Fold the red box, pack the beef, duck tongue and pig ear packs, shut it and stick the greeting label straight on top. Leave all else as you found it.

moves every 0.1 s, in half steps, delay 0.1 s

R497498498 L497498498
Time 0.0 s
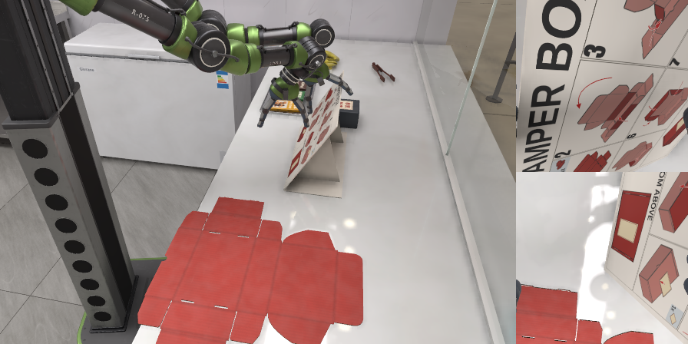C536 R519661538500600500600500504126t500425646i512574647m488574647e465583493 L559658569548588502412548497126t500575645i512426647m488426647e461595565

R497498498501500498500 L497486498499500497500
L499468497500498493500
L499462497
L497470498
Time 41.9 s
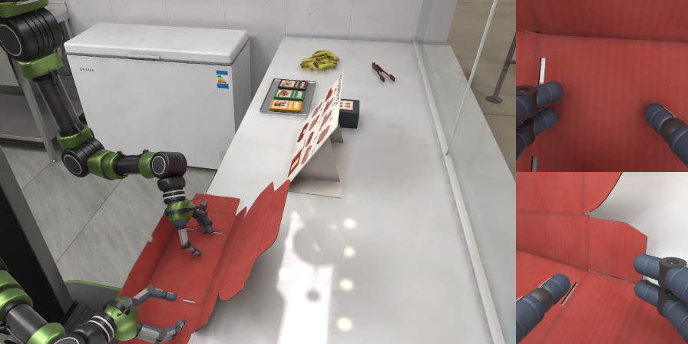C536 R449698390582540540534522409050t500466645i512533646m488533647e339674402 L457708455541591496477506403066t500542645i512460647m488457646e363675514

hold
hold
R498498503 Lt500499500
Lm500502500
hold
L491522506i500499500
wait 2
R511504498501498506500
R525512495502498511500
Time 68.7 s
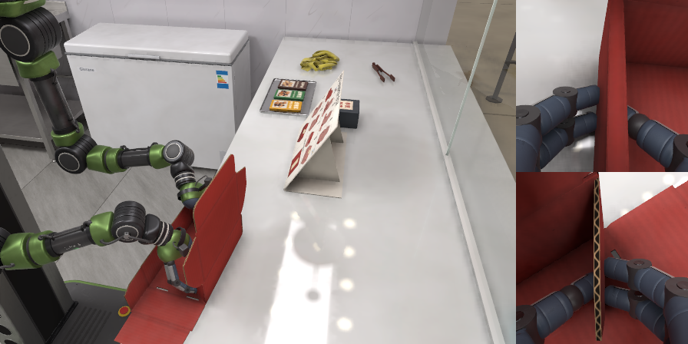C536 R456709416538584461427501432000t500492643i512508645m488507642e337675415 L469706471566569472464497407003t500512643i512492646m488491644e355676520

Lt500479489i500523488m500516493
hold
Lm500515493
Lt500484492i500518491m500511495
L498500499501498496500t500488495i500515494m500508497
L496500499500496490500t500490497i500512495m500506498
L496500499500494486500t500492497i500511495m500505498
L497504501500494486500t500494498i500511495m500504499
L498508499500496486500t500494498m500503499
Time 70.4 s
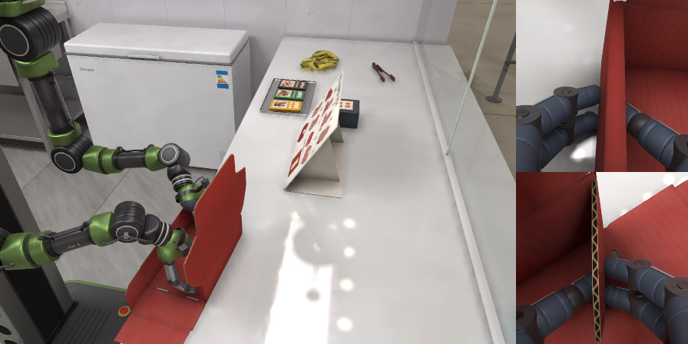C536 R456709416538584461427502432000t500492643i512508645m488507642e337675415 L469706471571565474466499406007t500515645i512491646m488491645e352676520

L499498497503498499500t500504500i500496500m500495500
L499492497503498502500t500506500i500490500m500493501
L499490497502498504500m500492501
Li500492500m500494501
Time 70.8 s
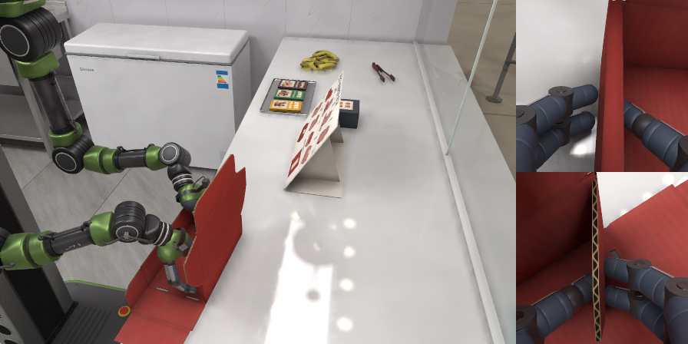C536 R456709416538584461427502432000t500492643i512508645m488507642e337675415 L469706471569567475466500406018t500520645i512485646m488485645e353676520

Lm500495501
Lt500500501m500497501
hold
hold
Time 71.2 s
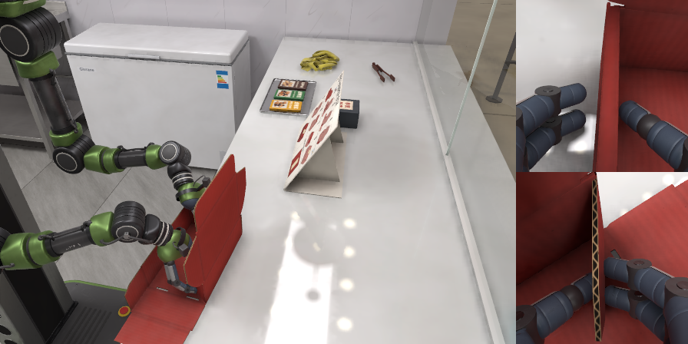C536 R456709416538584461427502432000t500492643i512508645m488507642e337675415 L469705471569568476467500406025t500522646i512479646m488479646e353676520

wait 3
L501500498
hold
hold
R497514498t500504498i500496498m500498500 L497496501502500501500
Rt500499500i500499500m500499500 L493490503502500504500
R497510498t500498500i500502500m500501500 L484480506503500509500
R497506498t500499500i500501500 L478468507506500516500
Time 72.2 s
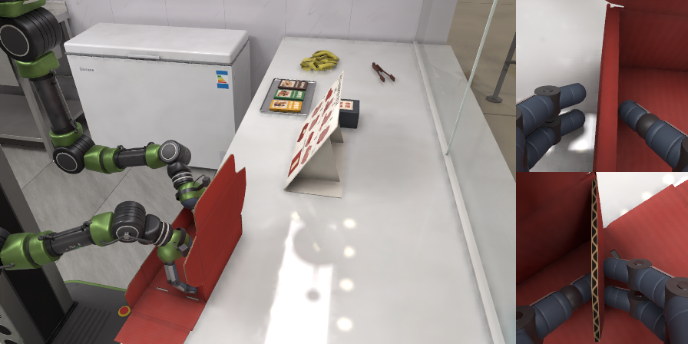C536 R456709416538584461427501432000t500490643i512509645m488506641e337675415 L468704471568570476467500406025t500522646i512479646m488479646e353676520

R496500499t500499500i500502500m500503501 L474450509509500526500
R496488499t500498500i500503500m500505502 L473438508512500532500
R493448496t500485501i500515501m500519504 L473428508515500539500
R490404490502498501500t500475502i500523502m500534505 L473424508515500542500t500504500i500496500m500495500
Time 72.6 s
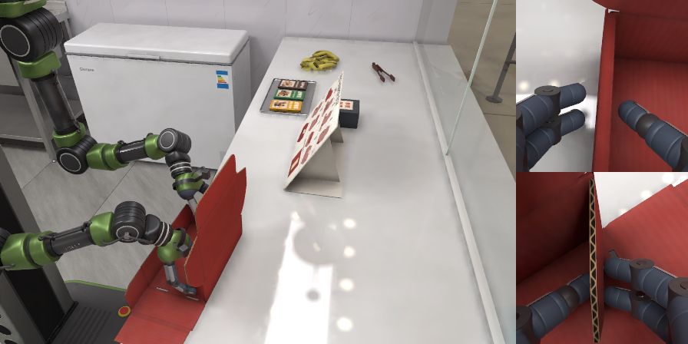C536 R456707416537584461427501432010t500486643i512513645m488512643e337675415 L464696472556580480467500406025t500522646i512479646m488479646e358676519

R470380480510484507500t500470502i500529502m500541503 L475428498516500540500t500513500i500488500m500487500
R446382473517468514500t500471501i500530500m500533501 L477440480517498538500t500520500i500481500m500480500
R417406463523462520500t500472500i500530499m500527500 L478458454516498533500m500484500
R396432454524468521500t500477500i500524499m500517500 L481476432518498527500
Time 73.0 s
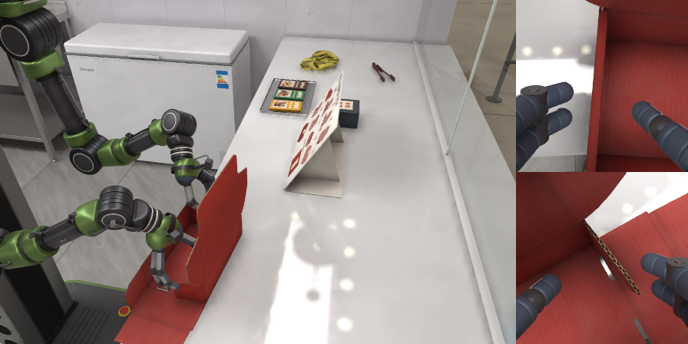C536 R449690412536589471435502424084t500450646i512548647m488554646e338675413 L460686470538592488467501406058t500539646i512464646m488463647e370673515

R376462445521482522500m500509500 L484496424515500520500
R365484440518494520500i500507500 L487514426513500516500i500498500
R357498437515502520500 L491536438
R354506437515508520500 L495554451504500508500
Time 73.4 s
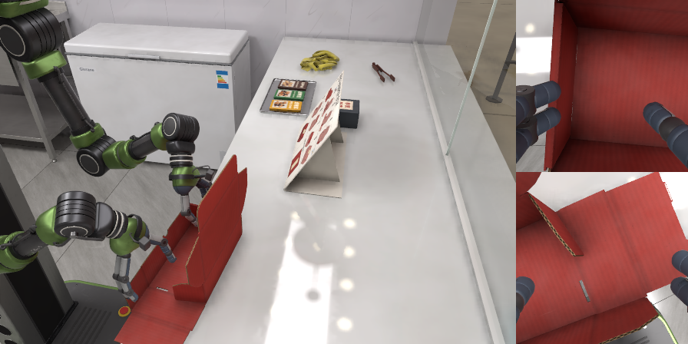C536 R430685403529594484440504420110t500436646i512563647m488563646e329676412 L458687459529596495467505406065t500542646i512460646m488460646e377671509

R357516447514508519500 L499570463
R364530461512508515500 L500572471
R389542482507506512500 L500562478
R413546499 L499546487
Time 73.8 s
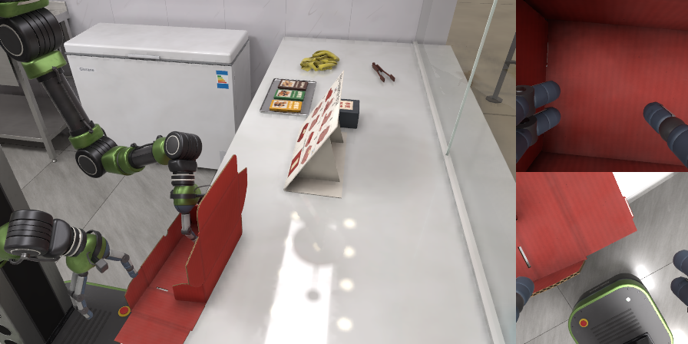C536 R409689396520597489437505423110t500436646i512563647m488563646e315675417 L459698453526596496467505406065t500542646i512459646m488459646e376671508

R447536507 L499526494
hold
L500504500
hold
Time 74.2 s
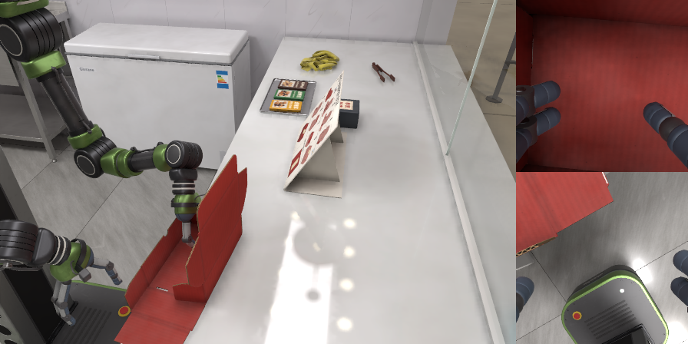C536 R402693396519598489436504423110t500436646i512563647m488563646e308674420 L459702453527596496467505406065t500542646i512459646m488459646e375671508

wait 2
L497498501
hold
L497498501
R497500501 L496496502
hold
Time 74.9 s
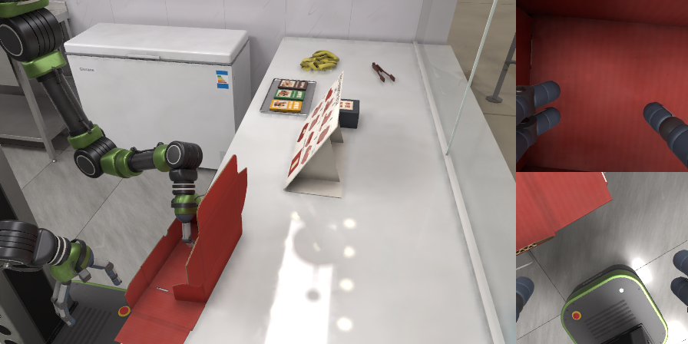C536 R402694396518598489436504423110t500436646i512563647m488563646e308674420 L459702452527596496467505406065t500542646i512459646m488459646e375671508

hold
L499498502
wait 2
R501512498 L500510500
R504528498 L498522499
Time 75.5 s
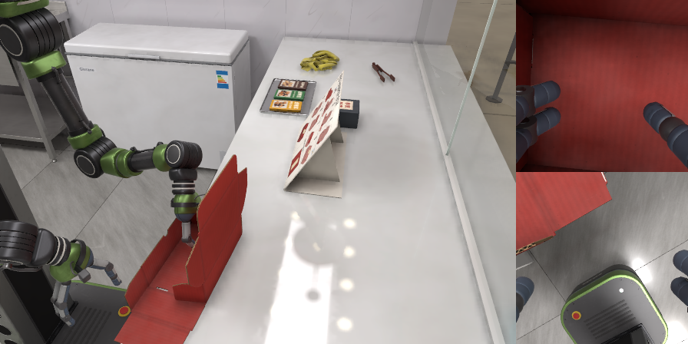C536 R402694396518598489436504423110t500436646i512563647m488563646e308674420 L459702453527596496467505406065t500542646i512459646m488459646e375671508

R505546496 L497536501
R507556497 L497544501
R508556496 L497544501
R512548496 L497540501
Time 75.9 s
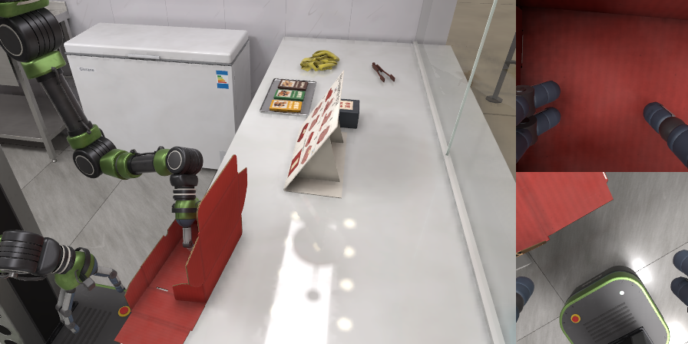C536 R403702396518598489436504423110t500436646i512563647m488563646e306674421 L458708452527596496467505406065t500542646i512459646m488459646e374672509

R532530488502500504500 L497528501
R555514479504500508500
R576502477505500511500
R587496482505498513500
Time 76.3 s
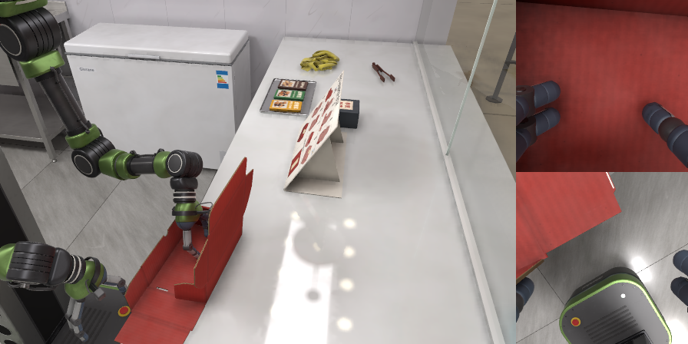C536 R410706393515598491436503423110t500436646i512563647m488563646e314675417 L458709452527596494467504406065t500541645i512459646m488459646e373672509

R589494497504498512500 Lm500500501
R589492515502496511500 Lt500502501
R582492536503494509500
R572492554503494507500 Lt500503501
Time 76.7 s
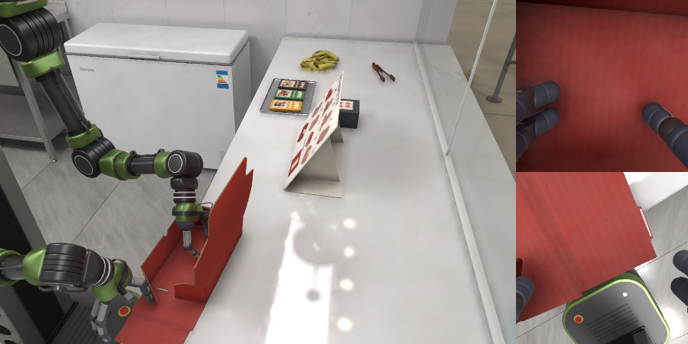C536 R423705394509599493438500422110t500436646i512563647m488563646e330676411 L458709452527596494467504406065t500541645i512459646m488459646e373672509

R559494569503490507500
R543496580502486508500 L498520503503500499500
R519498586503484509500 Lm500500502
R498500585504486512500 Lt500504501
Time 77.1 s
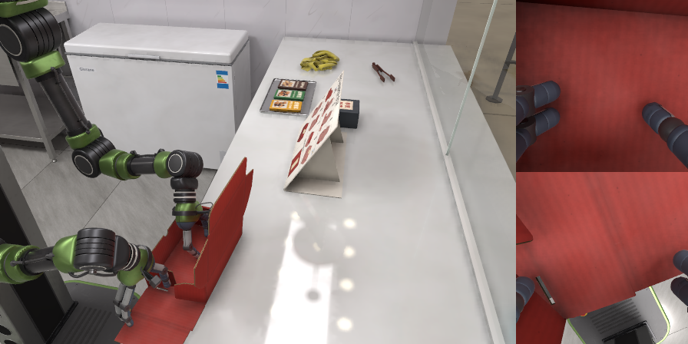C536 R431704406504600494443498418110t500436646i512563647m488563646e338675410 L458709452527596494467504406065t500541645i512459646m488459646e373672509

R483500575505490511500
R481500557504494508500
R493496522
R507492483499502497500
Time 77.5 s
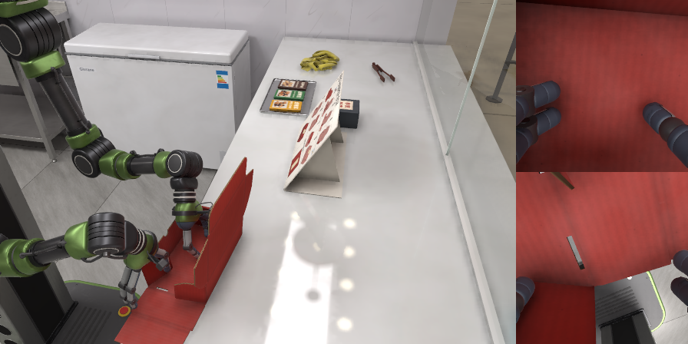C536 R428704416500600496446497416110t500436646i512563647m488563646e338675412 L458708452527596495467504406065t500542645i512459646m488460647e373672509

R516488448497506493500t500499499 Lt500504501m500498501
R516484426497510491500
R501480416496514488500
R483476414496516488500
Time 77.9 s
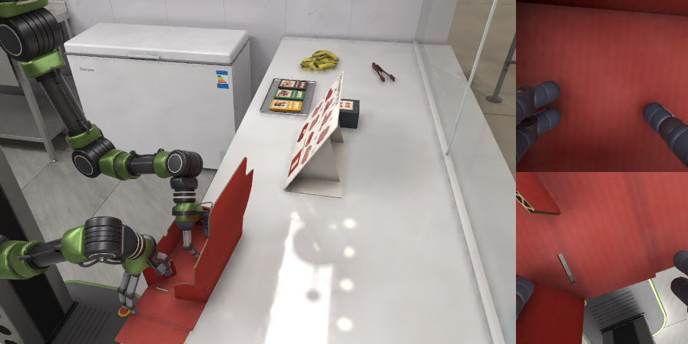C536 R431702406504600495443498418110t500436645i512563647m488563646e339675410 L458708452527596495467504406065t500542645i512459646m488460647e373672509

R461474418497514491500t500500501
R445466429497510491500 Lm500497501
R423454443497506491500
R404442457495504487500t500505500i500496500m500495500 Lt500505501
